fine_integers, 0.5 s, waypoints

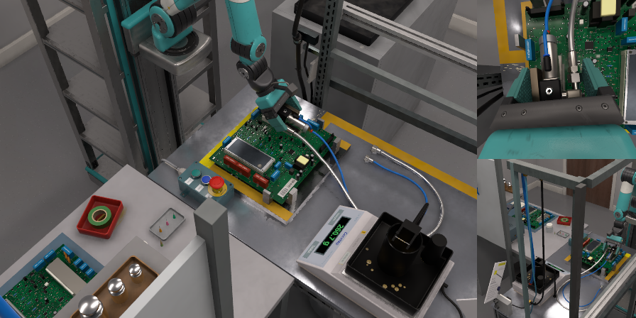R 642 -90 81, 65 7 -76, 11 -99 0, 78. Camera 1180 -978 1210, -39 48 -79, 79 62 -2
64198,-8954,8111,-29102,-1553,-10790,7760

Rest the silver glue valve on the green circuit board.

64214,-8984,7174,-28790,-1516,-11465,6001
